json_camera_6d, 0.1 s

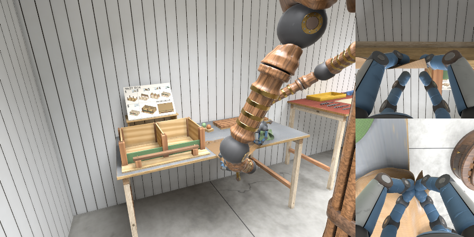R 593 180 1465, 7 95 30, -47 29 -83, 2, tips 0 -12 173, 11 0 172, 1 9 172, -9 -2 171. L 325 278 1366, -25 4 97, -57 80 -18, 35, tips 0 28 179, 28 0 179, 0 -27 179, -27 0 179. Base. Camera 683, -7 -95 -30
{"right": {"position": [0.593, 0.180, 1.465], "rotation": [0.880, 0.084, -0.467, -0.470, 0.291, -0.833], "gripper": 0.002, "thumb": [0.000, -0.012, 0.173], "index": [0.011, 0.000, 0.172], "middle": [0.001, 0.009, 0.172], "ring": [-0.009, -0.002, 0.171]}, "left": {"position": [0.325, 0.278, 1.366], "rotation": [0.785, 0.593, 0.176, -0.567, 0.804, -0.178], "gripper": 0.035, "thumb": [0.000, 0.028, 0.179], "index": [0.028, 0.000, 0.179], "middle": [0.000, -0.027, 0.179], "ring": [-0.027, 0.000, 0.179]}, "base": [0.000, 0.000, 0.000]}

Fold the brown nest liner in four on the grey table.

{"right": {"position": [0.593, 0.180, 1.465], "rotation": [0.880, 0.084, -0.468, -0.470, 0.292, -0.833], "gripper": 0.000, "thumb": [0.000, 0.006, 0.160], "index": [-0.017, 0.000, 0.151], "middle": [0.000, -0.018, 0.150], "ring": [0.017, 0.000, 0.151]}, "left": {"position": [0.325, 0.278, 1.365], "rotation": [0.785, 0.593, 0.176, -0.567, 0.804, -0.178], "gripper": 0.025, "thumb": [0.000, 0.023, 0.179], "index": [0.023, 0.000, 0.179], "middle": [0.000, -0.022, 0.179], "ring": [-0.023, 0.000, 0.179]}, "base": [0.000, 0.000, 0.000]}
